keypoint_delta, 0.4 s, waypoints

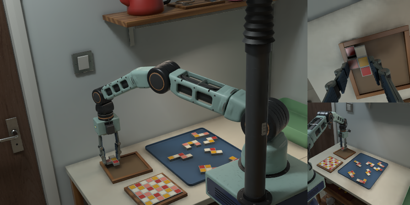R -244 827 1462, -1 100 0, 91 1 42, 48. Base. Camera 882, -3 38 93, 100 8 0

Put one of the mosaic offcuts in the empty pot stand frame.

R500503501511501505492501497 B500500500
